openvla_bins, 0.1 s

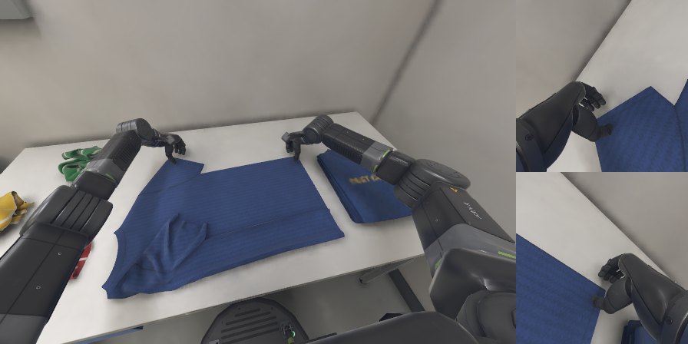R 146 -76 794, -1 67 74, -28 -72 64, 41, tips 15 19 124, 21 75 125, 4 75 125, -13 76 122, -28 77 109. L -332 -65 773, -1 67 74, -26 72 -65, 42, tips 15 -18 124, 21 -75 125, 4 -76 126, -12 -75 122, -28 -77 109. Base. Head -12 45. Camera 1363, 1 -67 -75

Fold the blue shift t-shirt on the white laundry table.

128 128 128 128 128 128 110 128 128 128 128 128 128 128 128 128 128 128 128 128 128 128 127 128 129 128 128 128 112 128 128 128 128 128 128 128 128 128 128 128 128 128 128 128 128 128 128 128 128
